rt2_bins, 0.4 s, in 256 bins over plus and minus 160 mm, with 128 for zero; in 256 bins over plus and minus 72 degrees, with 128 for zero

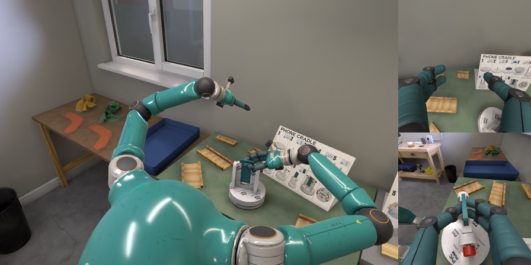R 506 3 181, -16 88 -45, 98 19 2, 1, tips 0 -10 144, 12 8 146, -12 8 146. L 648 131 350, 80 -20 -57, -24 -97 1, 71, tips 0 44 145, 12 -43 147, -12 -43 147. Base. Camera -294 -351 855, 69 51 -52, 59 -81 -2

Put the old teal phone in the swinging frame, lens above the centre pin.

0 128 128 119 128 128 128 255 128 128 128 128 128 128 128 128 128 128 128 128 128 128 128 112 128 128 128 128 128 128 128 128 128 128 128 128
